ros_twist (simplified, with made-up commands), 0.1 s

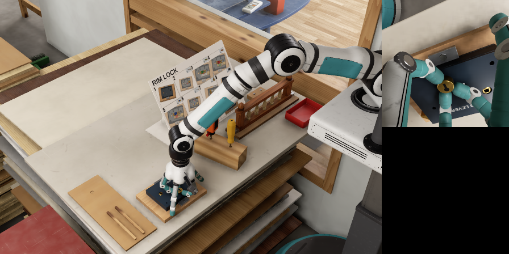R 419 551 38, 3 2 -100, 97 22 3, 18, tips 0 -17 132, 89 -29 145, 10 14 133, -10 13 132, -95 -31 144. Base. Camera -427 1341 1303, 54 -54 -64, -71 -71 0

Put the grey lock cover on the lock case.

twist: {linear: {x: 0.000, y: 0.000, z: 0.011}, angular: {x: 0.00, y: 0.00, z: 0.00}}
gripper: {position: 0.020}
thumb: {thumb_x: 0.000, thumb_y: -0.015, thumb_z: 0.002}
index: {index_x: 0.012, index_y: -0.006, index_z: -0.006}
middle: {middle_x: 0.000, middle_y: 0.000, middle_z: 0.000}
ring: {ring_x: -0.011, ring_y: 0.009, ring_z: 0.006}
little: {little_x: 0.000, little_y: 0.000, little_z: 0.000}
cmd_vel: {linear: {x: 0.000, y: 0.000}, angular: {z: 0.00}}
